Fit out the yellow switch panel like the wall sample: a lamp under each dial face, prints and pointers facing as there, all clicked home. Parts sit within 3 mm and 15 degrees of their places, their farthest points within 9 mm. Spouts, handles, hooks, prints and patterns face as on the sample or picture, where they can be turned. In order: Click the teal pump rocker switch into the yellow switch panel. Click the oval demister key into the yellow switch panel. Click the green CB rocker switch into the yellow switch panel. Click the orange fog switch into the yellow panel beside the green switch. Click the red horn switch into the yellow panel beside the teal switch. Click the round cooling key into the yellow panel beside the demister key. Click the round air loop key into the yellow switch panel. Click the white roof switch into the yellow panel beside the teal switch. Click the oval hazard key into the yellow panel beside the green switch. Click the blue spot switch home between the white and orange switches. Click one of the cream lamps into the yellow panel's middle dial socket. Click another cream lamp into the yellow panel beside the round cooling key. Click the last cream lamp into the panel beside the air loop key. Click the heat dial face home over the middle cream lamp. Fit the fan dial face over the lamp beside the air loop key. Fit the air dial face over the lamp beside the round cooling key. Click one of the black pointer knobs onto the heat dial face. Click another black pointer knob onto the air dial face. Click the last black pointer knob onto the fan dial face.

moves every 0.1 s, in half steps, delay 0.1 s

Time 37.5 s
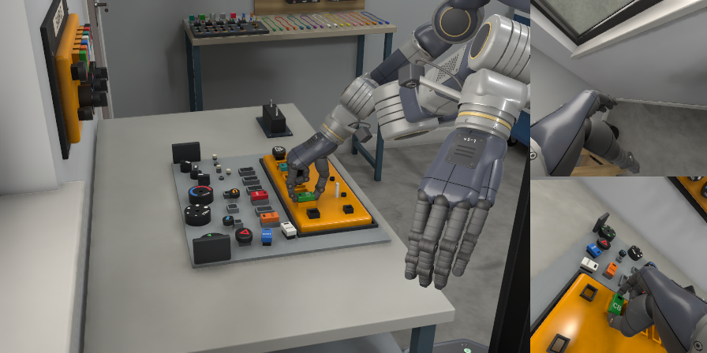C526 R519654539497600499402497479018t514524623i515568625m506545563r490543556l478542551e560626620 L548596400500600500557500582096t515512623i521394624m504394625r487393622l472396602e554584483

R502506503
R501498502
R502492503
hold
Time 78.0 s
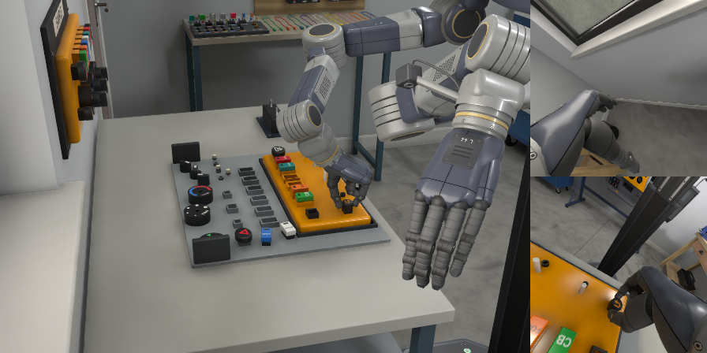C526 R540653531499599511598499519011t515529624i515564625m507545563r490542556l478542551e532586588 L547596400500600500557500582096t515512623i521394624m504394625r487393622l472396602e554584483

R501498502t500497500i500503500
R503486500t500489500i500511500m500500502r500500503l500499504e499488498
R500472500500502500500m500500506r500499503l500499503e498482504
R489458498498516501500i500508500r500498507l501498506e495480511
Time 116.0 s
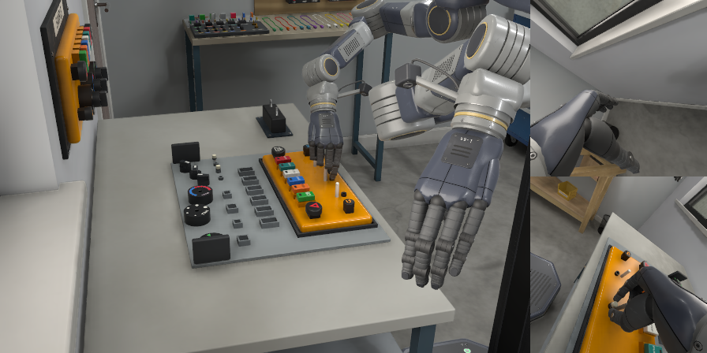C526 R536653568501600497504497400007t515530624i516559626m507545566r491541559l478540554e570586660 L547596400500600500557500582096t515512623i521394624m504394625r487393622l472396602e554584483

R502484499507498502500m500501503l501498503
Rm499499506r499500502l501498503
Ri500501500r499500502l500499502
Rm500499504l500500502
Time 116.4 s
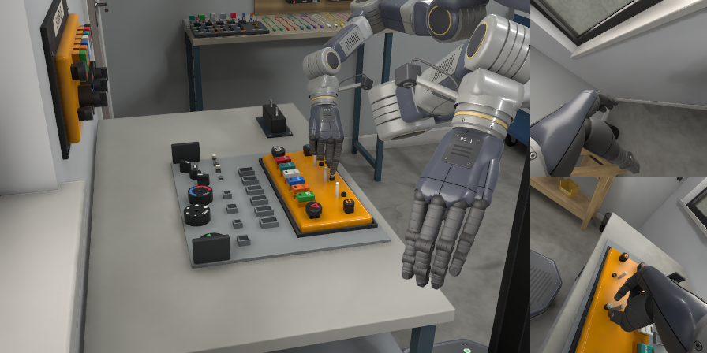C526 R536650568500600500505500400007t515531624i515562626m507545570r491541561l479539556e568582660 L547596400500600500557500582096t515512623i521394624m504394625r487393622l472396602e554584483

Rm500500502r500500502
Rt500503501i501495500r500499504l500501502
Rt500504501i501494500m500500501
Rt500505500i501494500
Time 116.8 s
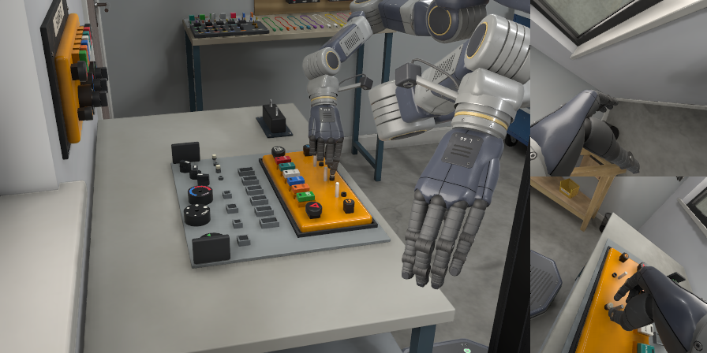C526 R536650568500600500505500400004t515533625i516560626m506544574r490540565l479539559e568583660 L547596400500600500557500582096t515512623i521394624m504394625r487393622l472396602e554584483

Rt500506500i500494500
Rt500506500i500494500
Rt500505500
Rt500504499i501494499
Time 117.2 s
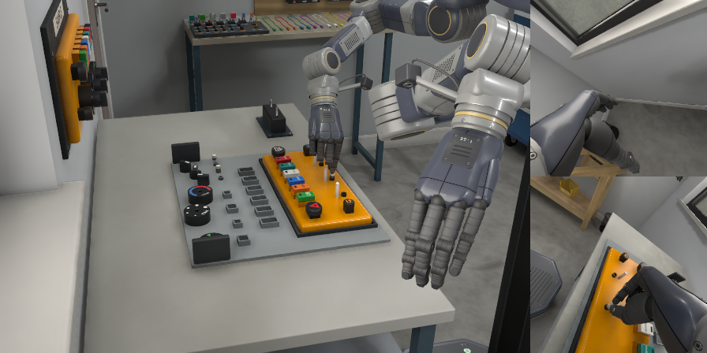C526 R536650568500600500505500400000t515539625i516553626m506544574r490540566l478539560e568583660 L547596400500600500557500582096t515512623i521394624m504394625r487393622l472396602e554584483

R502500499t501514495i503486495m500500498r500500498l501500498
R503504500t500506498i501493498m500500497r500500497l501500497
R503508500i500495498m500500497r500500497
R503512500500502500500t500504499i499496499m500500497r500500497l500500498
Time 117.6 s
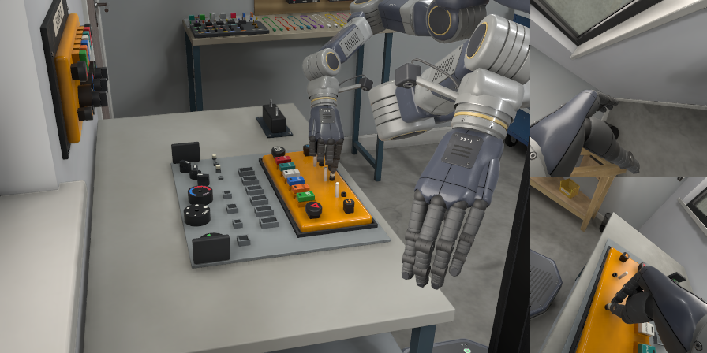C526 R536651568500600500505500400000t515540625i518551626m506544572r490540564l479539557e568583660 L547596400500600500557500582096t515512623i521394624m504394625r487393622l472396602e554584483

R502516499t501510497i501490497m500500497r500501498l500501498
R501522502t503521491i504479491m500500497r500501498
R501528502t504531484i506469483m500500497r500501498l500501498e495508496
R501534502t501508498i501496498
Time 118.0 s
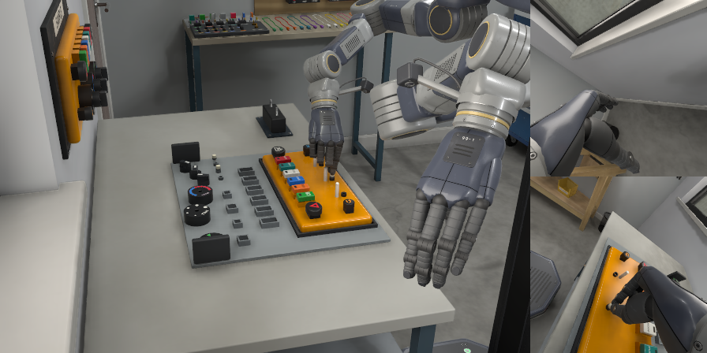C526 R536652567500600499504499400000t514541624i517549625m506544568r490541561l479540555e568584660 L547595400500600500557500582096t515512623i521394624m504394625r487393622l472396602e554584483

Rt502514496i502489496m500500501l500499500
R501534504t505533484i506471483m500501500r500501499
Ri506470483m500501498r500501498l500501498
Rt503522491i503481491l501501498
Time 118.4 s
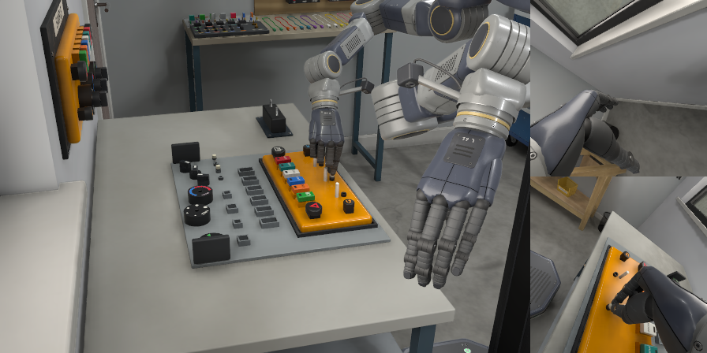C526 R536652567499600499504499400000t513541624i517549625m506544567r490541560l478540555e568583659 L547596400500600500558500582096t515512623i521394624m504394625r487393622l472396602e554584483

R500532503t506532485i506472484m500500498
R500514503t505522490i504481490m500499501r500500501l501499501
R501496504t503504497i500499498m500499505r500500503l501498503
R501488502t502491500i498512501m500499508r500499504l500499506
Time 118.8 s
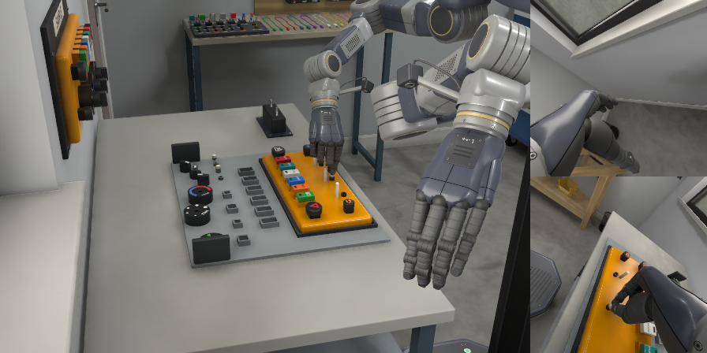C526 R536651567500600500504500400000t513541624i517550625m506544566r490542559l479540554e567583659 L547596400500600500557500582096t515512623i521394624m504394625r487393622l472396602e554584483

R503484500t501489501i498512501m500500506
R506486501t501491501i499510501m500499503r500500502
Rm500500502r500500502
hold
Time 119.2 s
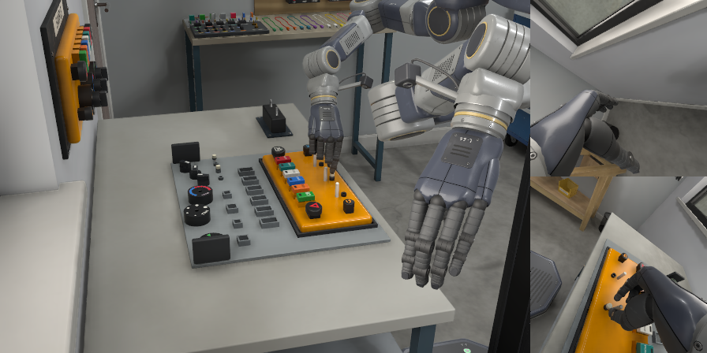C526 R536649568500600500504500400006t515531624i515562626m506543574r490541563l479540559e568582660 L547595400500600500557500582096t515512623i521394624m504394625r487393622l472396602e554584483

Rr500500502
R500498500t500497500i499503500
R500486500t500492500i499508500r500499501
R495474504r500499501
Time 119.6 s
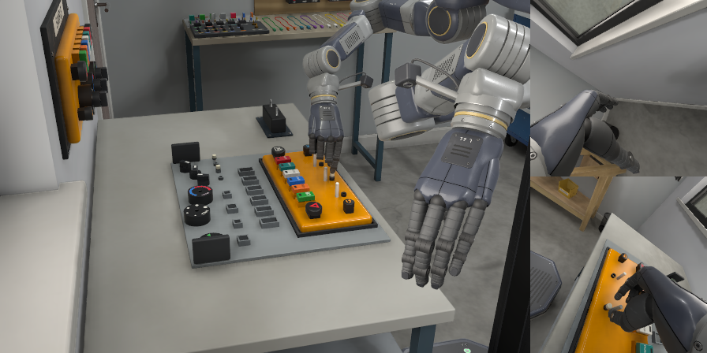C526 R535648568500600500504500400010t515529624i515564626m506544575r490541565l479540559e568582660 L547596400500600500557500582096t515512623i521394624m504394625r487393622l472396602e554584483

R473472517500504500500e498484501
R446478532500508500500e498486501
R426488542500510500500
R417496546500512500500
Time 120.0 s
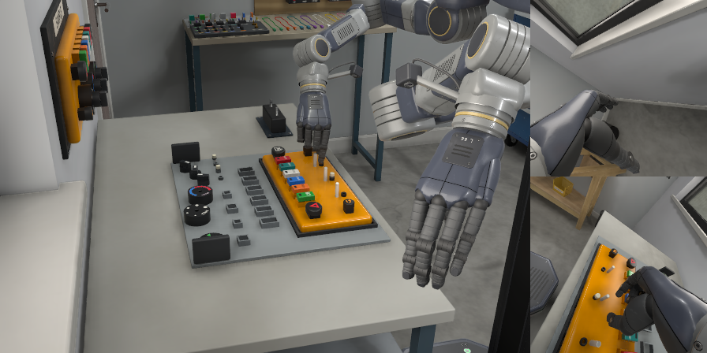C526 R527643573500600500500500400019t515523624i515570626m506544575r490540566l479540559e568579660 L547596400500600500557500582096t515512623i521394624m504394625r487393622l472396602e554584483

R414498548500512500500
R414498548501512502500e481508487
R417500549501512502500e477500485
R417500549501512502500e471500481
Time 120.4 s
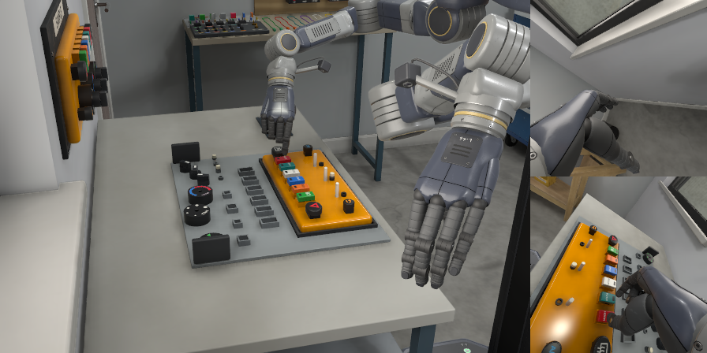C526 R507643583500600500491500400019t515523624i515570626m506544575r490540566l479540559e566582659 L547596400500600500557500582096t515512623i521394624m504394625r487393622l472396602e554584483

R414498548501512502500e469502478
R414498548500512500500e464508472
R415498547500514500500e458506466
R415500547501514502500e458500464
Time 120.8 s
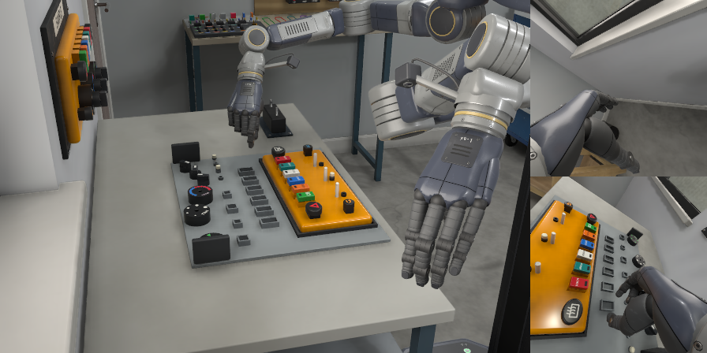C526 R488643594501600500481500402019t515523624i515570626m506544575r490540566l479540559e559582654 L547596400500600500557500582096t515512623i521394624m504394625r487393622l472396602e554584483

R417502549501512502500
R418508547501512502500
R436530537501510502500
R454550526501506502500
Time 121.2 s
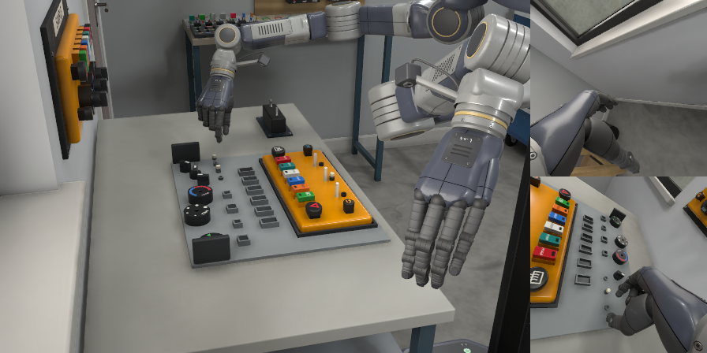C526 R469645605500600500472500404019t515523624i515570626m506544575r490540566l479540559e549583644 L547596400500600500557500582096t515512623i521394624m504394625r487393622l472396602e554584483

R478548514501504502500
R496534505
R504516502
hold
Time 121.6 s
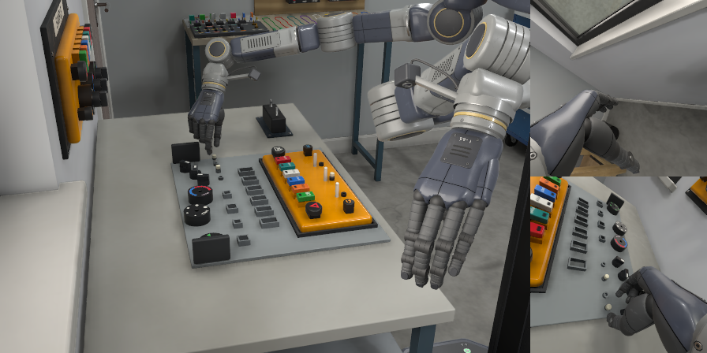C526 R464654607500600500470500405019t515523624i515570626m506544575r490540566l479540559e544588636 L547596400500600500557500582096t515512623i521394624m504394625r487393622l472396602e554584483

hold
hold
hold
hold
hold
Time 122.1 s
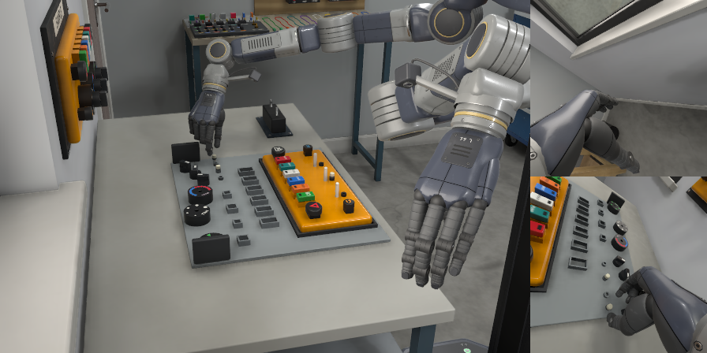C526 R465654607500600500470500405019t515523624i515570626m506544575r490540566l479540559e544589636 L547596400500600500557500582096t515512623i521394624m504394625r487393622l472396602e554584483

R504496499
hold
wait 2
R502510499t500505500i500493499
R502522499
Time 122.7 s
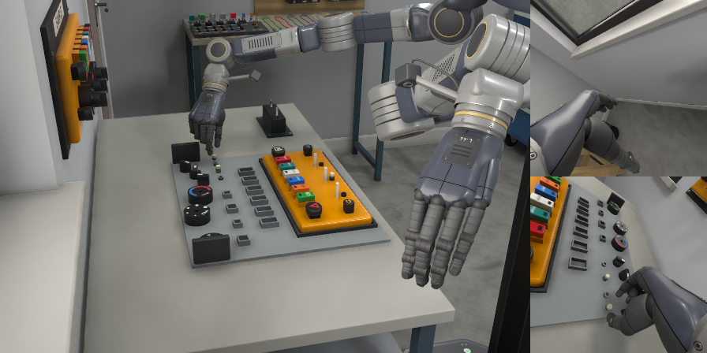C526 R465654607500600500470500405019t515523624i515570626m506544575r490540566l479540559e545589636 L547596400500600500557500582096t515512623i521394624m504394625r487393622l472396602e554584483

R502526499i500494500
R502520499500500500500t500504500i500496500
R504510499i500496500
R504508502t500504500i501495500
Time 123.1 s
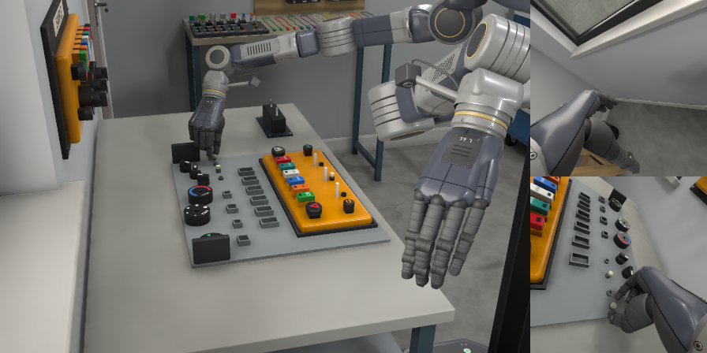C526 R464659607500600500470500404010t515529624i515563625m506543575r491540565l479540559e544591634 L547596400500600500557500582096t515512623i521394624m504394625r487393622l472396602e554584483

Rt500504500i501496500
Rt500504500i501495500
Rt500504500i500495500
Rt500504500i500495500
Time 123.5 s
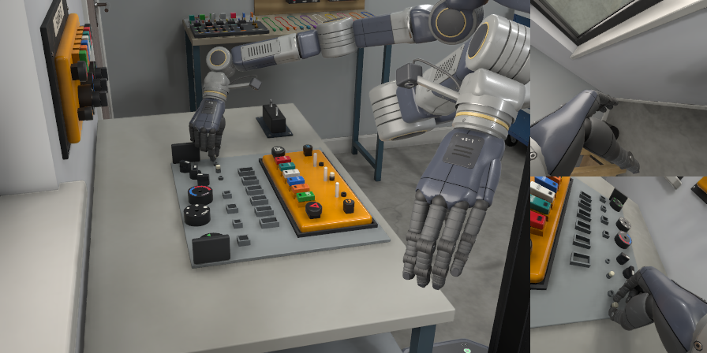C526 R465659607499600500471500404002t515533624i516558625m506543575r490540565l479540559e544591634 L547596400500600500557500582096t515512623i521394624m504394625r487393622l472396602e554584483

Rt500503499i500497499m500500499
R502500503t501507497i501493497m500500497r500501499l500500499
R501490504t501512496i502490495r500500497l500500497e495488496
R501472504m500500497e495480504
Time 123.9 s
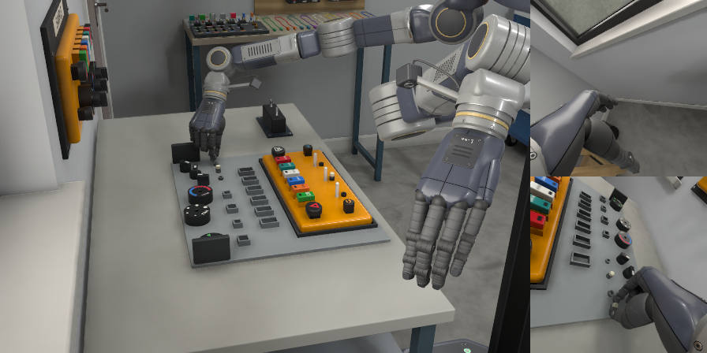C526 R465659607499600500471500404001t515534624i516556626m506544573r490540565l479540559e544591634 L547596400500600500557500582096t515512623i521394624m504394625r487393622l472396602e554584483

R504444502m500500497r500500497l501501498e502468516
R510426497t501508498i501494498m500500497r500500497l501501498
R535432490t501504499i500496499m500500497l500500498
R563448481m500500497r499501498l500500498
